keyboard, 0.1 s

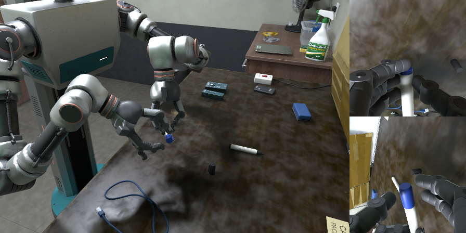R -31 428 603, 82 57 1, -56 80 -21, 32, tips 0 -24 144, 23 18 145, 0 25 147, -23 90 139. L -18 461 704, 7 96 -28, 100 -8 -3, 12, tips 0 14 144, 23 -6 145, 0 -16 147, -23 -14 147. Base. Camera 1340, 0 52 86, 100 -1 0

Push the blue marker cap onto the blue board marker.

R> a4 r4 s8 k1 q1 z4 index 0 1 0 ring 0 3 -2 L> d1 w1 x12
